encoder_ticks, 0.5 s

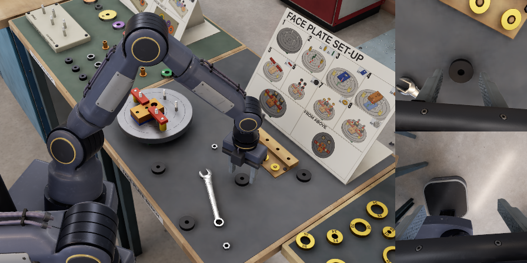R joints -5 8 16 86 -21 94 21, 399 -199 310, 0 0 -100, 0 -100 0, 110. L joints 2 30 -26 97 -8 47 58, 448 381 34, 0 0 -100, 97 -24 0, 55. Torso joints 507. Base. Camera 650 -456 1046, -26 66 -70, 93 36 -1
1990,2139,2234,3023,1811,3118,2291,110,2070,2389,1755,3154,1958,2586,2704,55,507,0,0,2048

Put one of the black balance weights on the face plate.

1990,2138,2234,3023,1811,3118,2291,110,2084,2414,1759,3161,1965,2552,2698,55,507,0,0,2048
